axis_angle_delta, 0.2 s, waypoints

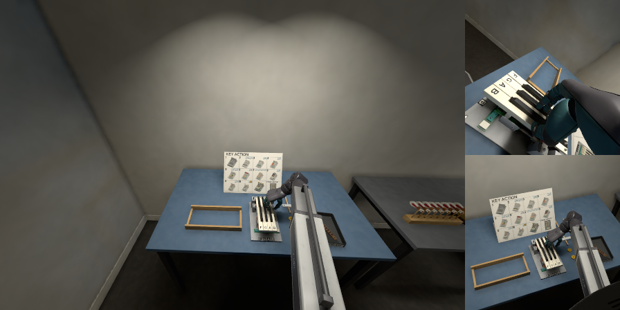R 620 -35 126, -2 2 -100, -1 100 2, 28, tips 15 25 122, 24 66 123, 6 71 123, -8 30 75, -17 30 65. Base. Camera 43 173 872, 83 2 -56, 3 -100 0

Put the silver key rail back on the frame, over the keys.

position: 0.8 -1.8 0.9; rotation: 0.07 0.00 -1.00 7.0; gripper: 3.0; thumb: 0.0 -0.1 0.0; index: 0.0 0.4 0.0; middle: 0.0 -0.1 -0.1; ring: 0.0 0.1 0.3; little: -0.1 0.0 0.3
base: 0.0 0.0 0.0
